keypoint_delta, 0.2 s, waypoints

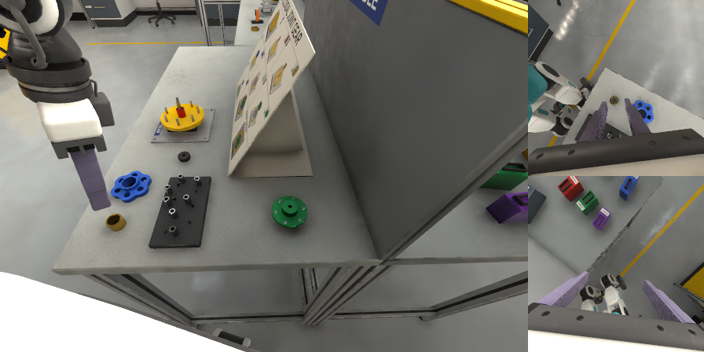R 391 157 63, 0 100 0, 57 0 -82, 128. L -275 295 220, -22 96 -16, -62 -1 78, 40. Base. Head 15 49. Camera 387, 0 76 65, 100 0 0

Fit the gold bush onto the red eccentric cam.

R500500501498501498501500499 L500530494497500493498498494 B499500500 E500499
